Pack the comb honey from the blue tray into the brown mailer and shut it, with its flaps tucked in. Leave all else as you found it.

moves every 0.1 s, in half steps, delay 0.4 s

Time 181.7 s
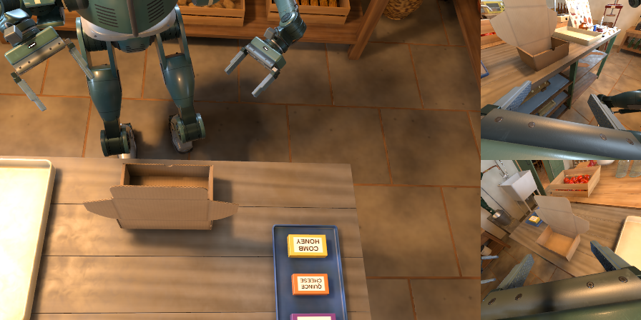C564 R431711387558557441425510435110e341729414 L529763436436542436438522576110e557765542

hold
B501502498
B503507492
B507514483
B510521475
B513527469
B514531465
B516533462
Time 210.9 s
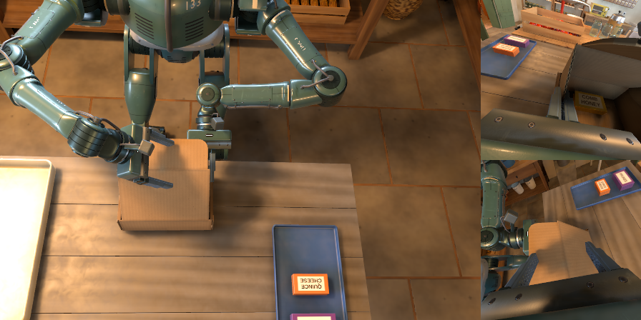C564 R486740359567573514503516401092e397717403 L509765360502544410400499497003e581730414

R500534482520500502500 L498500500500500500500
L498500500500500500523
hold
R500512502502500502500
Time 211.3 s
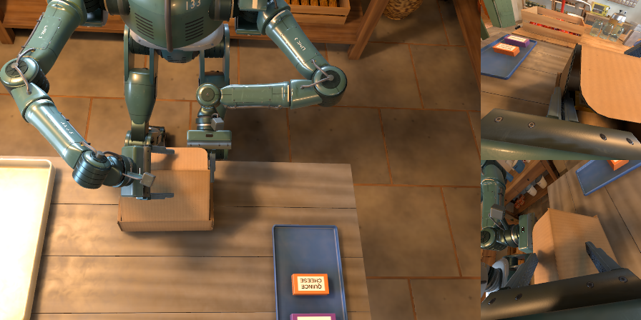C564 R486751357567567533503542409093e407724400 L509765360503544410400500496003e581730413

hold
hold
hold
L500500504502502500500
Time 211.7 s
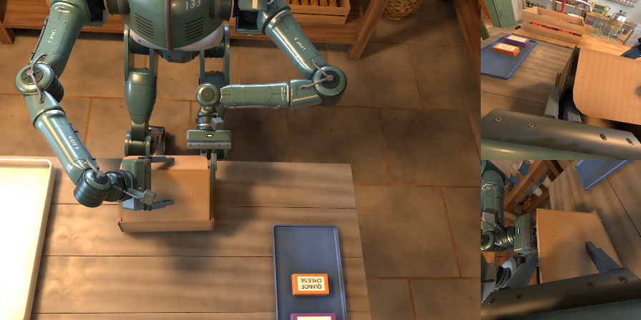C564 R486753356566565536503546411093e410725399 L508765360503544410400500497019e581730413

L498498528508504499500
L501496554512508499500
L507494562518512498500
R500508500502500502496 L517494553522518498500
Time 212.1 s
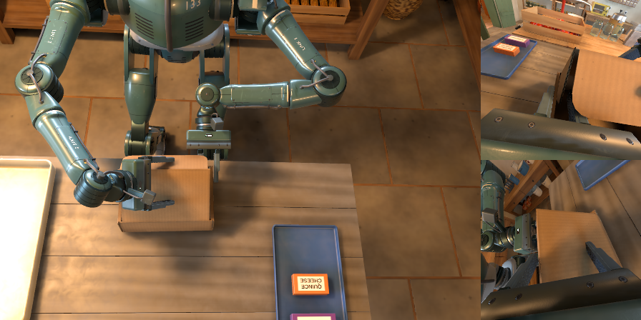C564 R486754356566565537503546411093e410725399 L508765360503544410400500497026e581730413

L527494528522524496500
R500508502502500502496 L537492505522528496500
L540490495522528496500
R500508502502500502496 L541488492520528496540
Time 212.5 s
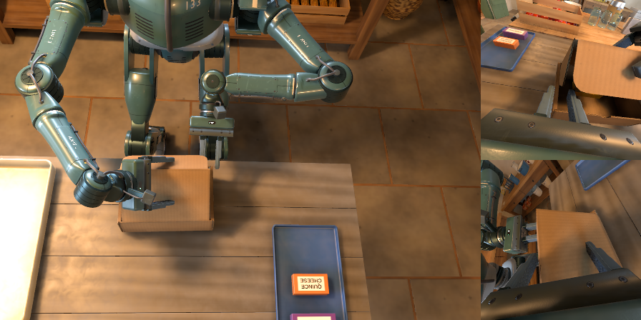C564 R486754355566565536503546411090e410725399 L510764372495555416400501506026e587728418

L543488492518528496540
R500508500502500502496 L545488492516530497540
L550486494512532499540
R500508502502500502496 L554484493504534502540
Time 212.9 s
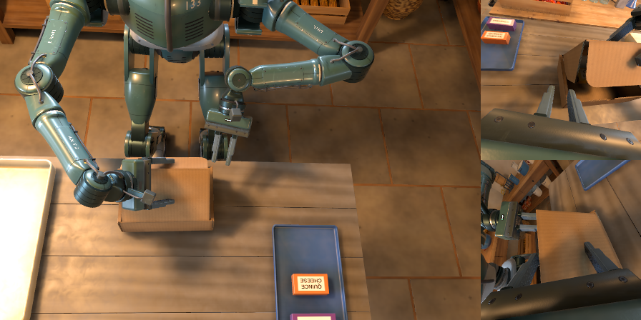C564 R486754356566565536503546411084e410725399 L518762372481567428404502527026e600723432

L552486494498528504540
R500508502504500502496 L542488494496522502540
L522492498498514500539
R500508502504500504496
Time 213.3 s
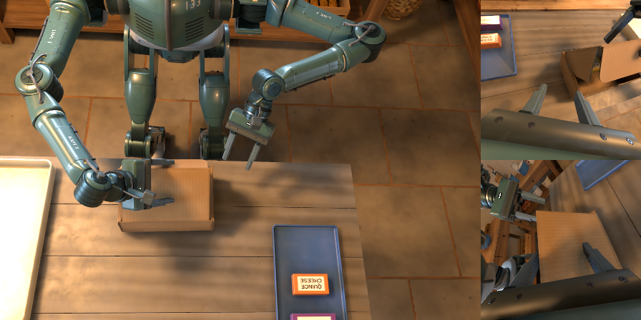C564 R486754355567565536503546411079e409725399 L528758371466572439412500548062e608722447

L500502500500500500500
R500508502502500502496
hold
R498508502504500502496
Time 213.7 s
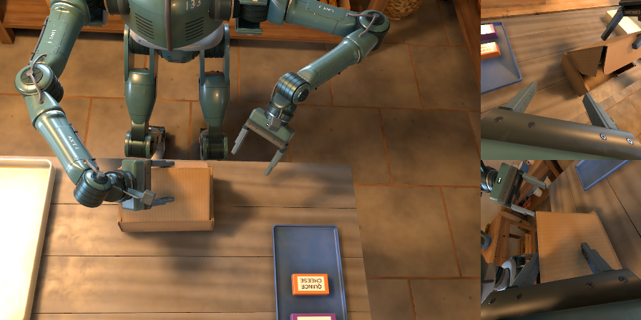C564 R487754355566565536503546411074e410725399 L534756370459570441418500557098e611722454

hold
R498508502504500502496
hold
R500510502504500504496
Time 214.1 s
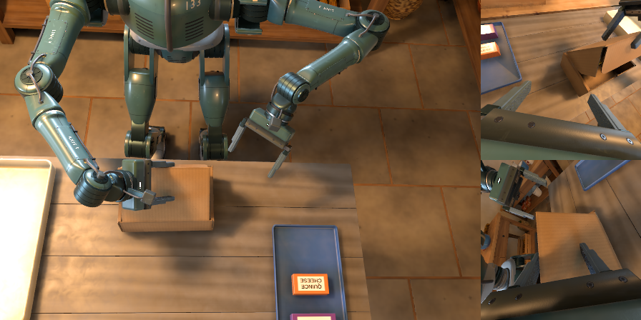C564 R487754355567565536503546411070e409725399 L534756370460570441418500557110e611723454

hold
R498512502504500504496
hold
R499516506502500502496
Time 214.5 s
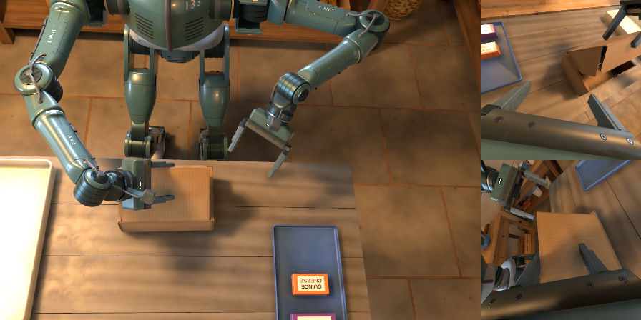C564 R487753355567566536503545411067e409725399 L534756370460570441418500557110e611723454

R499520510494500503500
R499528516486500503500
R500534520480500502496e453500510
R498538522474500502500e447498515
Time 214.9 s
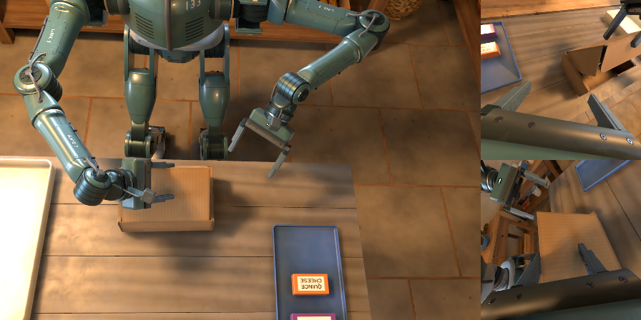C564 R487753356567566534503544410065e408725399 L534756370460570441418500557110e611722454

R498540520474500502500e453506514
R500540518474500502500 Le500498500
R499542516476500502496
R499542516474500502500 L500500498
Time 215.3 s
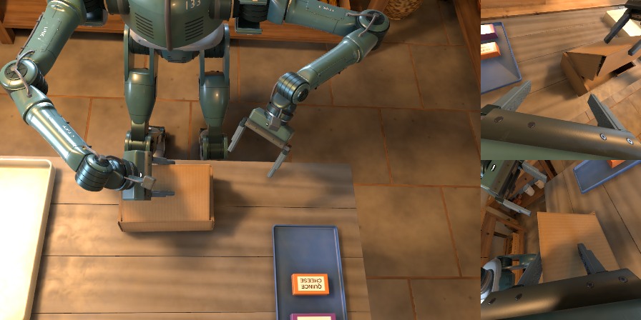C564 R486757359567571521503526404064e398724402 L534756371460570441418500557110e611722454

R497544514474500502496
R499540512478500502500
R499536508484502501500
R498528504490502503540
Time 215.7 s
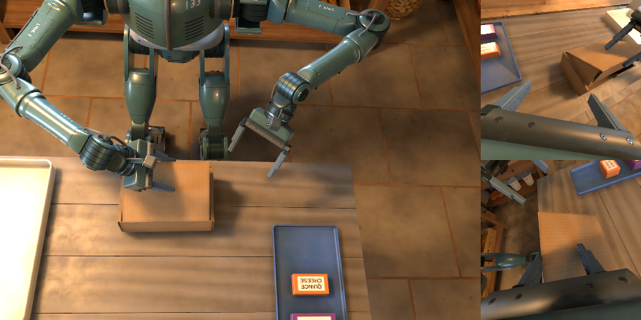C564 R486763362568573504503503400062e389725406 L534756371460570441418500557110e611722454

R498518500498500502540
R498512498502500502540
R500504500504500502538
R500502500
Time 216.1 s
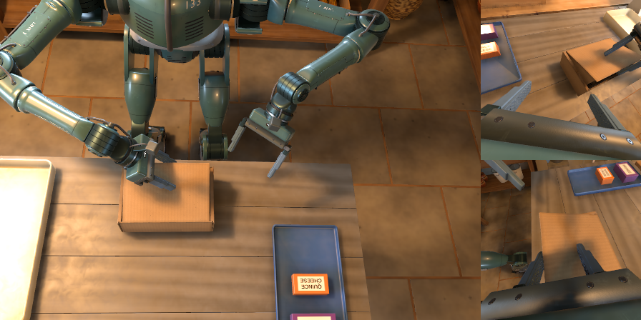C564 R486768364568573492503486401060e384726408 L534756370460570441418500557110e611722454

hold
hold
hold
R501502508
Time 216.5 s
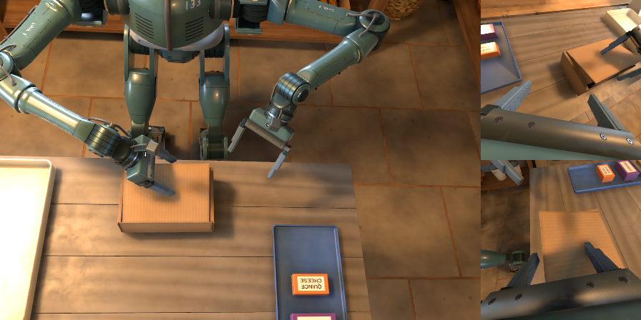C564 R486769364567574493503487401097e385726408 L534756370460570441418500557110e611722454

R500504522
R498512524
R498522518
R499532510
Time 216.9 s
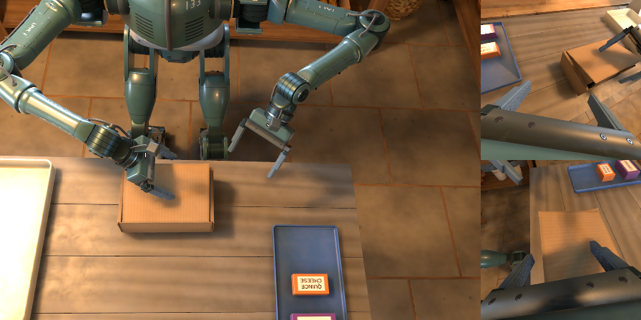C564 R486769365567574493503488401108e384726408 L534756370460570441418500557110e611722454

R500530504
R500522502
R500516502
R500512502
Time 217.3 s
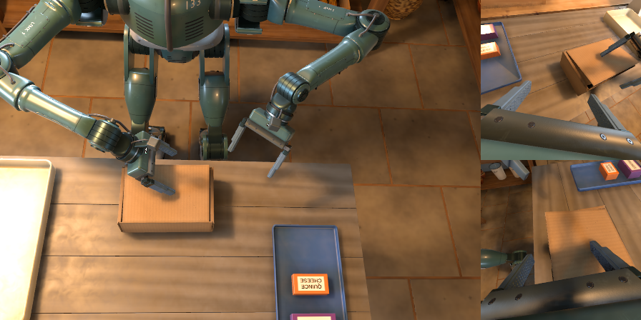C564 R486772368567574492503487401108e383727409 L534756370460570441418500557110e611722454

R500512502
hold
hold
R500478502
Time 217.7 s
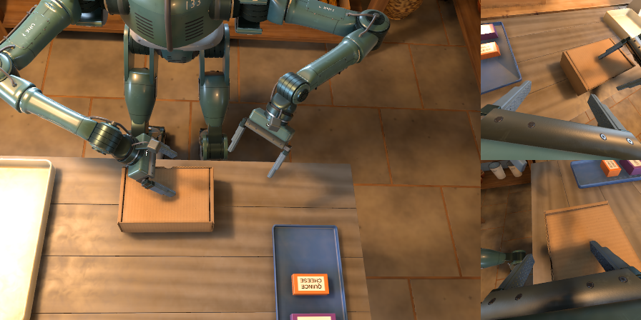C564 R486775368568573492503486401108e383728409 L534756370460570441418500557110e611722454

R494444503504502502500
R474422504504512498500
R449428508505522494500
R429446510505530492500
R421462511505534490500
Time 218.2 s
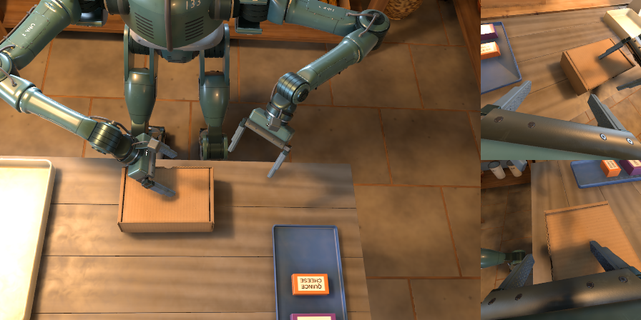C564 R486772368567574492503487401108e382726409 L534756370460570441418500557110e611722454

R419470513505536490500e430484570
R417472513505536490500
R415472513505536490500
R417474511507536489500
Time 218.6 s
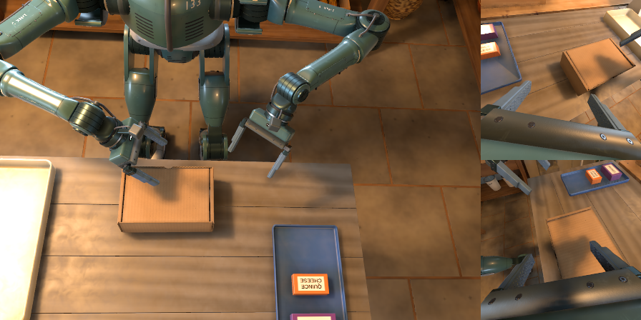C564 R474758370568571482485490402108e369721419 L534756370459570441418500557110e611722454

R429476510505530492500
R445482509504524496500
R468490505502514498500
hold
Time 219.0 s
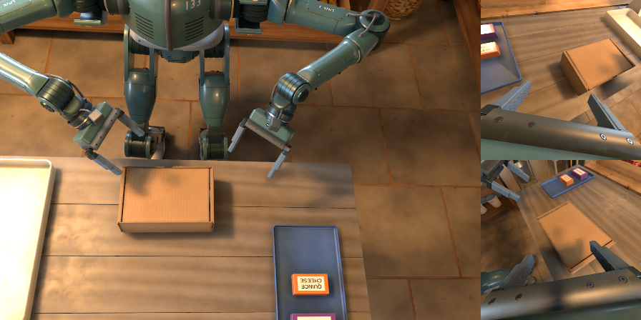C564 R456752373567566466458496409108e355719436 L534756370459570441418500557110e611722454

hold
hold
hold
hold
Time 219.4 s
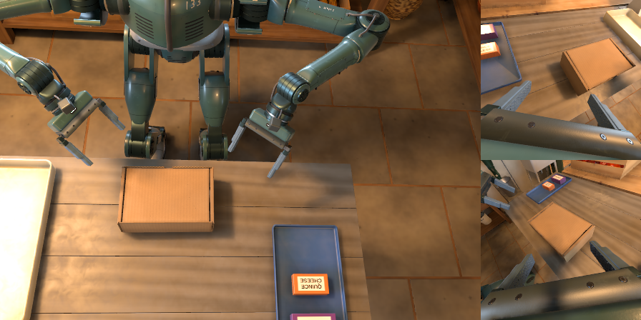C564 R446748374564564458445500417108e351720444 L534756370460570441418500557110e611722454

hold
hold
hold
hold
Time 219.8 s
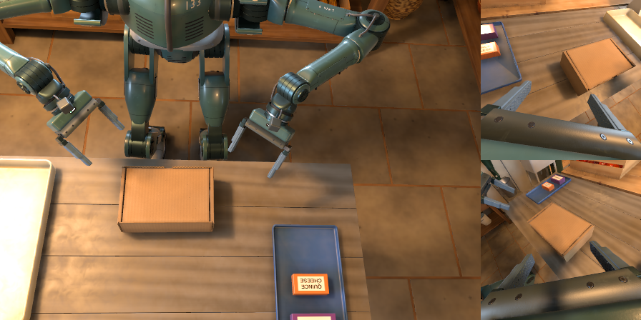C564 R446748374564564458445500416108e351720444 L534756370460570441418500557110e611722454

hold
hold
hold
hold
